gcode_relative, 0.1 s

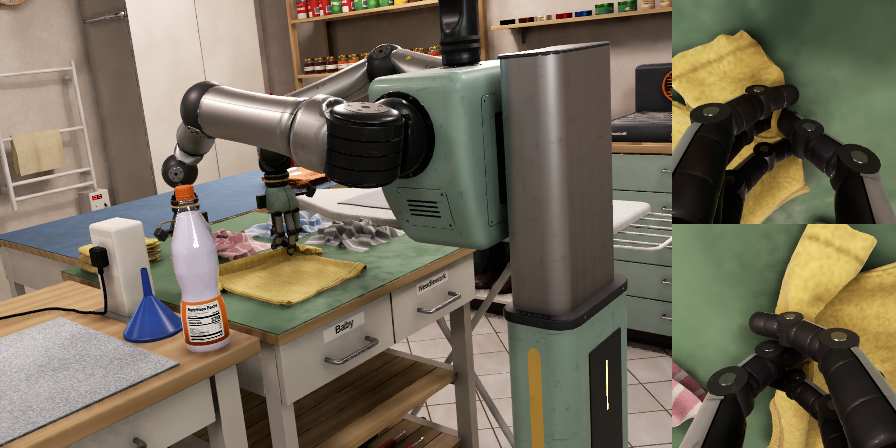R 655 -105 899, 0 0 -100, -97 25 0, 0, tips 0 9 139, 23 -14 139, 0 22 152, -23 -13 139. L 690 133 891, 0 0 -100, 99 11 0, 0, tips 0 4 144, 23 1 144, 0 -13 148, -23 5 144. Base. Camera -607 1011 1347, 68 -70 -24, -73 -67 -10

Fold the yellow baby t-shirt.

T1 G91 G1 X0.0 Y0.0 Z0.0 A0.0 B0.0 C0.0 S18.1
T1 M100 (thumb) 0.0 -16.6 3.6
T1 M100 (index) 0.0 10.3 0.7
T1 M100 (middle) 0.0 13.3 1.9
T1 M100 (ring) 0.0 12.0 1.2
T2 G91 G1 X0.0 Y0.0 Z0.0 A0.0 B0.0 C0.0 S22.4
T2 M100 (thumb) 0.0 9.7 0.8
T2 M100 (index) 0.0 -5.6 0.1
T2 M100 (middle) 0.0 -7.5 0.3
T2 M100 (ring) 0.0 -9.2 0.2
